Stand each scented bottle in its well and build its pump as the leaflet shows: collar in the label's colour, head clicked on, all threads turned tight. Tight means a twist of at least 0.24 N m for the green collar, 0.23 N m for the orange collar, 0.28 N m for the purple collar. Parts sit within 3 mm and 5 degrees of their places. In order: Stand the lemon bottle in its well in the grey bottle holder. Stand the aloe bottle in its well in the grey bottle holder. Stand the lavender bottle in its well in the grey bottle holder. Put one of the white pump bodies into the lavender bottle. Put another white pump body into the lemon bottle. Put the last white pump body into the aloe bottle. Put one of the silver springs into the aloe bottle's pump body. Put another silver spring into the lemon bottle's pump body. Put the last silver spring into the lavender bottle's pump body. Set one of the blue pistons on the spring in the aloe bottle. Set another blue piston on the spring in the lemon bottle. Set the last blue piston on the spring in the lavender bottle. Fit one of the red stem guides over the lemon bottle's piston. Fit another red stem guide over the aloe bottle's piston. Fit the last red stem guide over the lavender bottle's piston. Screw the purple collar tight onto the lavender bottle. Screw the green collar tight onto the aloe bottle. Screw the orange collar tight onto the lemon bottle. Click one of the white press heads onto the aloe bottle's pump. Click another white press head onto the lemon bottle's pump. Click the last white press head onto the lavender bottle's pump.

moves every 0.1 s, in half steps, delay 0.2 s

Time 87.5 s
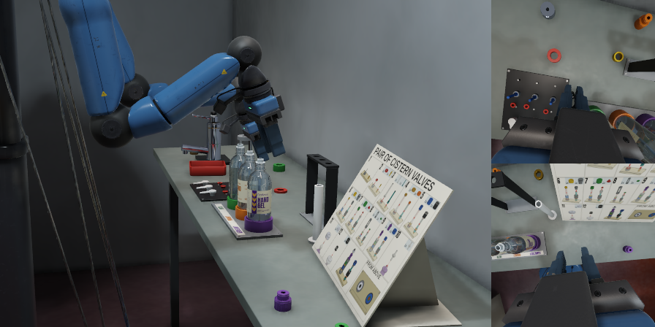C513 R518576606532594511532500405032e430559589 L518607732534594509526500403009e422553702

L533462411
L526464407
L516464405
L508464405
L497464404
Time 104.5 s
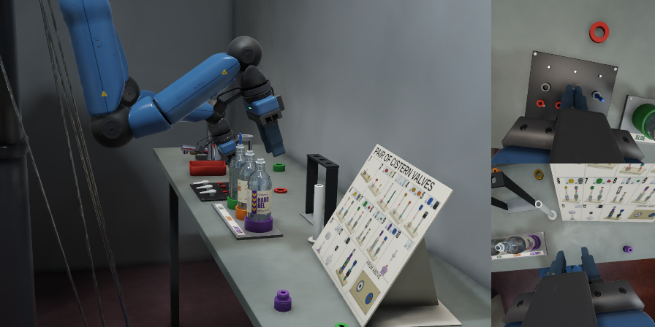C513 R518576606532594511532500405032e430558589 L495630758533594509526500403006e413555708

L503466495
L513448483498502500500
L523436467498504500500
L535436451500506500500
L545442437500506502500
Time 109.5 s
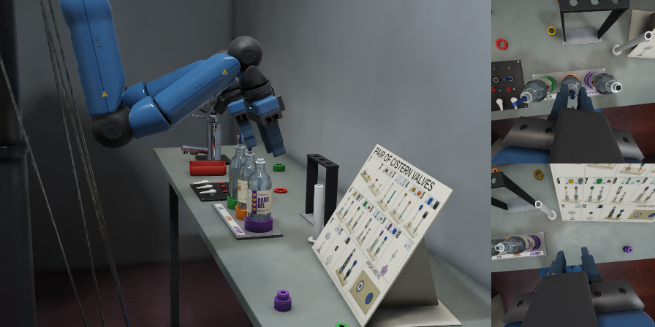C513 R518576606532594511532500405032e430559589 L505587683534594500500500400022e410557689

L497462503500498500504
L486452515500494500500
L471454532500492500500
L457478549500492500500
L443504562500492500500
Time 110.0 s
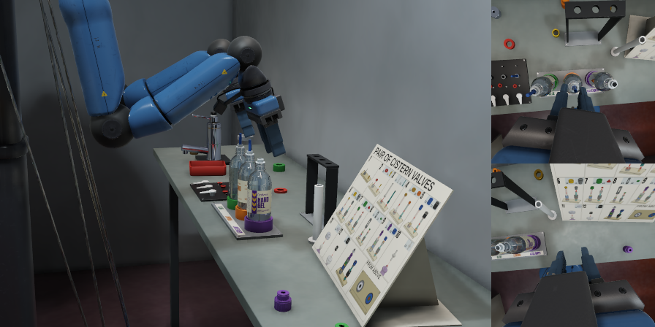C513 R519576606532594511532500405032e430558589 L502578687534594501504500400026e410557690

R498498501 L439530571500492500500
L444546574500492500500
L456556577502490500500
L469558583502490500500
L485558585500492500500
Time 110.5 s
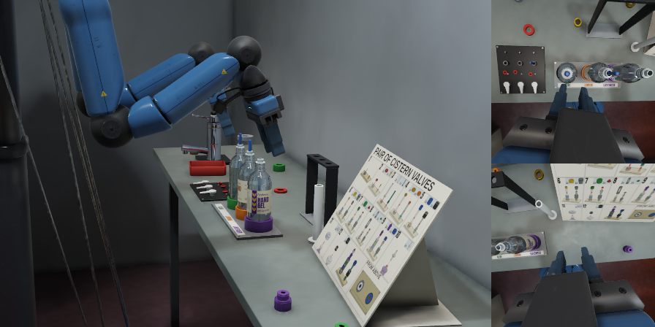C513 R518575606532594511532500405032e430558589 L488586706534594504511500401026e394559692

L501558587500492500500
L517558589502492500500
L530556586502492500500
L538560580502492500500
L539564572502492500500
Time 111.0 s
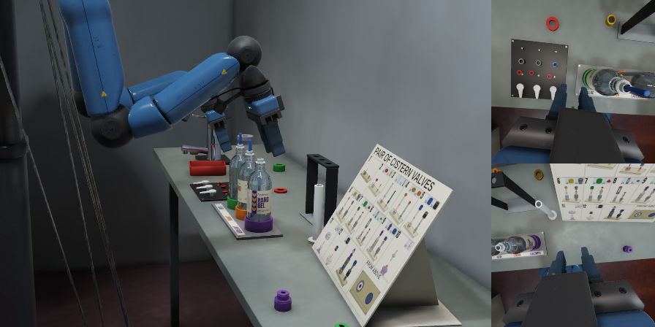C513 R518575606532594511532500405032e430558589 L489602730534594506519499402026e397559695

L537568557500492500500
L533566539500492500500
L525550523
L516532510502498499500
L508516502
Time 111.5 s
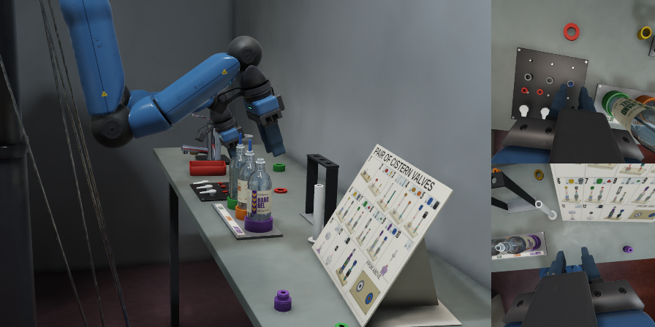C513 R518575606532594511532500405032e430559589 L498620744533594508525499403026e408557702

hold
hold
hold
hold
L500516500500498500500
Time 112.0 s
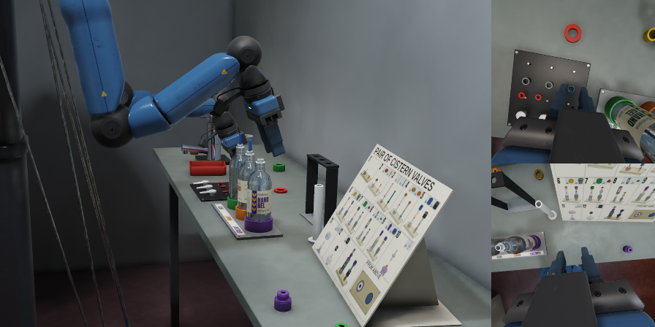C513 R518575606532594511532500405032e430558589 L499622744533594509526500403026e409557702

L500534500
L500536500
L500528500
L500516500
hold
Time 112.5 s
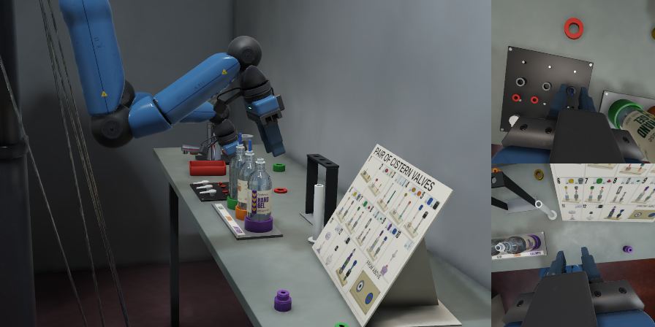C513 R518575606532594511532500405032e430558589 L499629744533594509526500404026e410556702

hold
L500498500500500502474
hold
hold
hold
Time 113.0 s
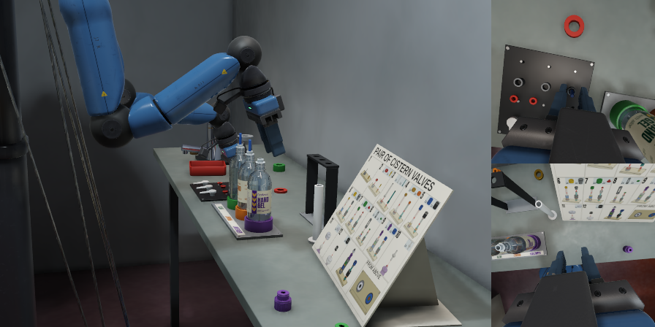C513 R518575606532594511532500405032e430558589 L499630744532594509526500404023e411556703

hold
hold
L498496500
L500482498
L501464496
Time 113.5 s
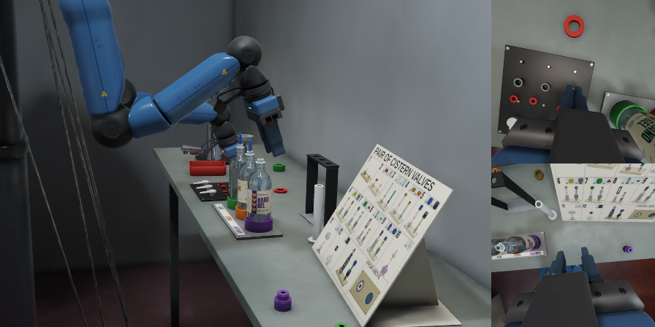C513 R518575606532594511532500405032e430558589 L499630744532594509526500404006e411556703

L506440491
L510422484
L520416470
L530420456
L539430444
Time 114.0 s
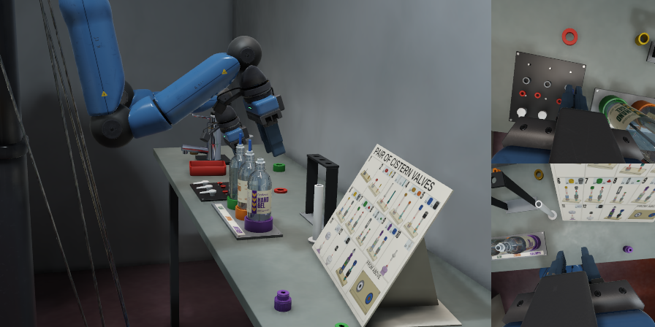C513 R518575606532594511532500405032e430558589 L501613740533594509527500404006e410556701

L545444435
L550454426
L549460420
L546464417
L538464415
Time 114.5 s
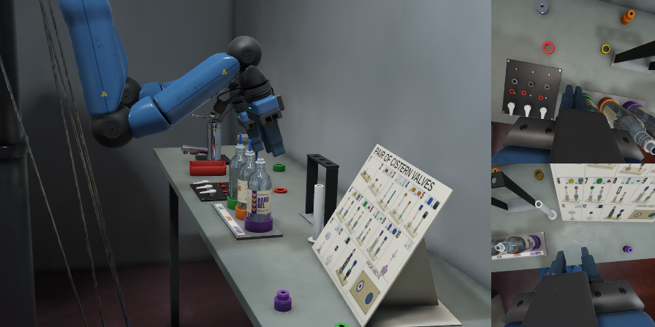C513 R518575606532594511532500405032e430559589 L514597722532594509527500404006e418555698

L529462410
L519464408
L509464407
L499464407
L491464405
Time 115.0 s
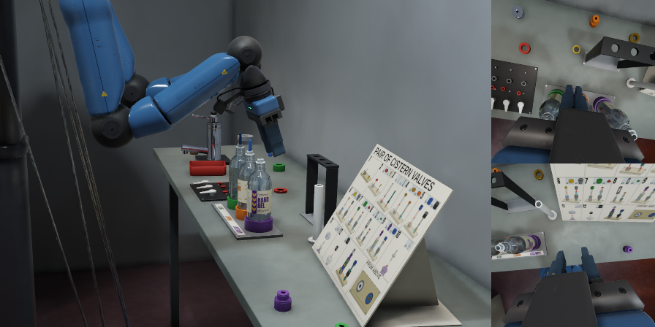C513 R518576606532594511532500405032e430558589 L521587697532594509527501404006e424552691

L482464407
L478464408
L476468409
L478478418
L480490431
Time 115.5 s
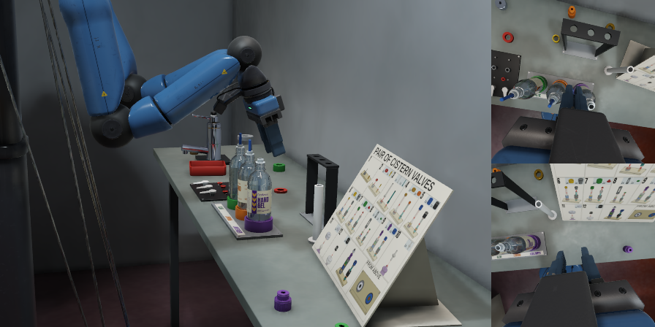C513 R518575606532594511532500405032e430558589 L516578671533594509527500404006e424552683

L487500453
L492506473
L497504489
hold
hold
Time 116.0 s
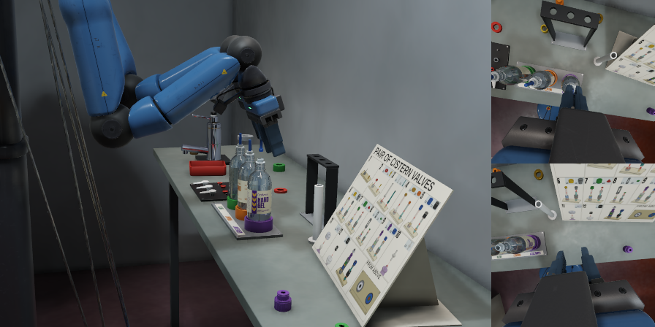C513 R518575606532594511532500405032e430558589 L512577659532594509527500404006e424552679

hold
hold
hold
hold
L498512500500500498500
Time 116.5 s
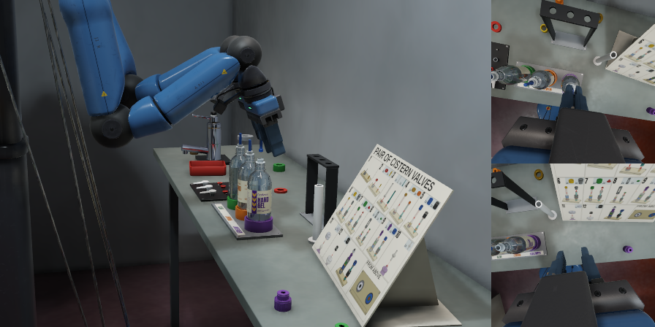C513 R518575606532594511532500405032e430558589 L513577659532594509526500404006e424552679

L496524499500502498500
L498526500
L500520500
L500516500
L498514500
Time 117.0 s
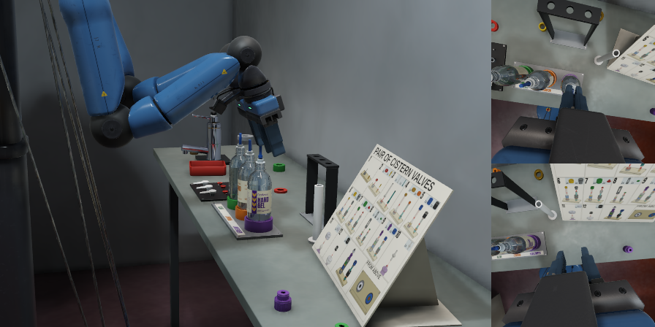C513 R518575606532594511532500405032e430558589 L512582659533594509526500403006e421553680

L498512500
hold
hold
L500518502
L500526502
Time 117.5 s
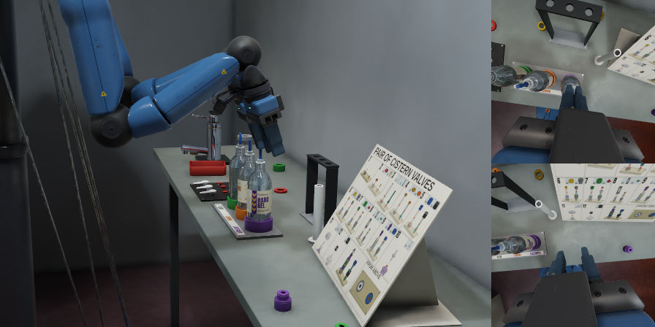C513 R518575606532594511532500405032e430558589 L512583659534594509526500403006e421553680

L498522501
L498512500500500500516
hold
L500510500500500502500
hold
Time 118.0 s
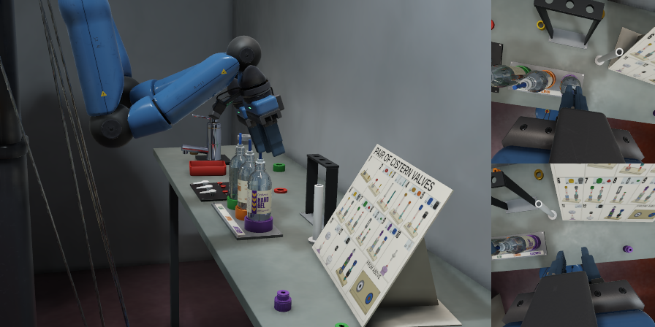C513 R518575606532594511532500405032e430558589 L512586659534593509526500403008e420553680

L502500500
hold
L498494500
L498478501
L497462503500498500510
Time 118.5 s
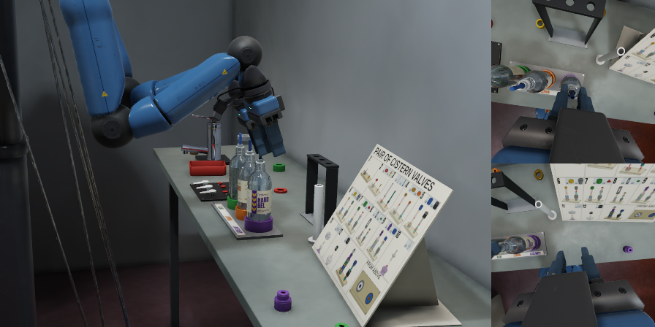C513 R518575606532594511532500405032e430559589 L512587659533594509526500403022e420553680

L487452517500496500500
L475452535500494500500
L461474556500494500500
L449502570500494500500
L443528576500494500500
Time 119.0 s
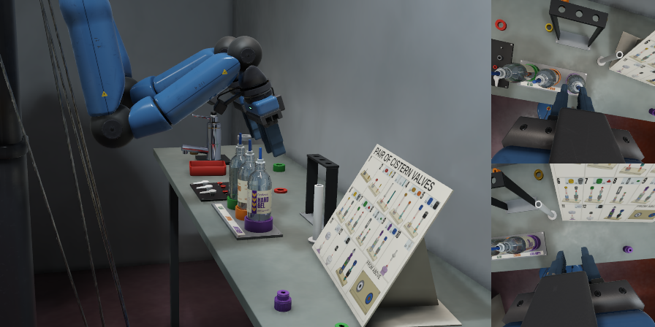C513 R519576606532594511532500405032e430558589 L507577667533594510529500404032e417554682

L443542578500494500500
L444548581500494500500
L446550581502494500500
L452550583502494500500
L458550584500492500500
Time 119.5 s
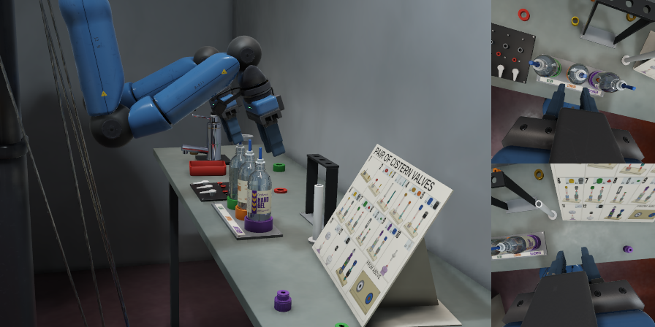C513 R518575606532594511532500405032e430558589 L492588689533594511534499406032e398559690

L465550588500492500500
L471550592502494500500
L476550593502494500500
L485550593500494500500
L492550595502494500500
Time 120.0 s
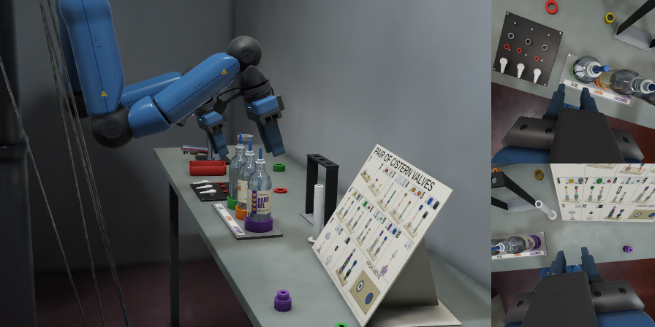C513 R518575606532594511532500405032e430558589 L483602713532594513540499408032e387559691

L498548597502494500500
L504548596500494500500
L508546597500494500500
L508546597502494500500
L511546596502494500500
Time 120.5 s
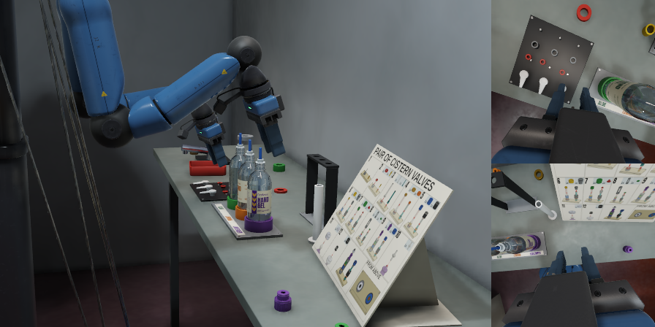C513 R518575606532594511532500405032e430559589 L482615740531594514545499411032e394559694

L513548586502494500500
L513546571
L510536548502496500500
L508522527
L505510512
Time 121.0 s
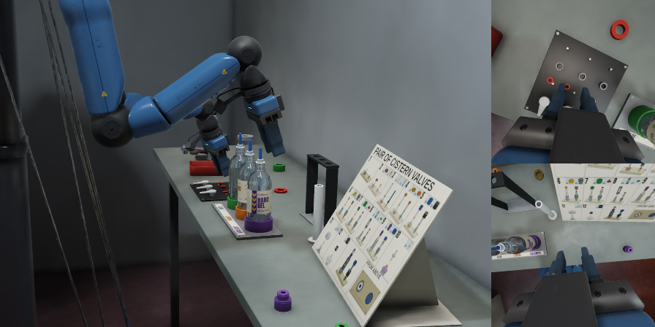C513 R518575606532594511532500405032e430558589 L485628761530594517549500413032e405557703

hold
hold
hold
hold
L498516500
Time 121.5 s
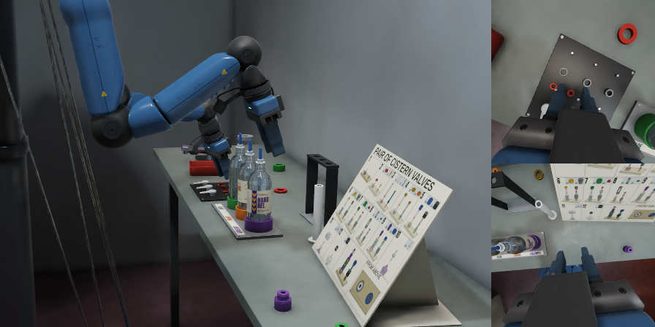C513 R518575606532594511532500405032e430558589 L486629762530594517550500413032e406557705

L498534500
L498536500
L498528500
L498516500498498500500
hold
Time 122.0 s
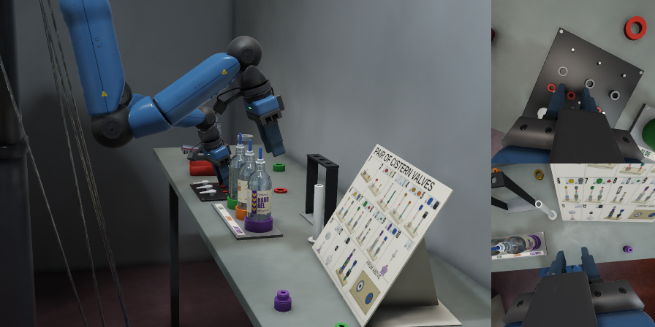C513 R518575606532594511532500405032e430558589 L485637762530594517550500413032e408556706

L500498500500500500500
L500498500500500500479
hold
hold
hold
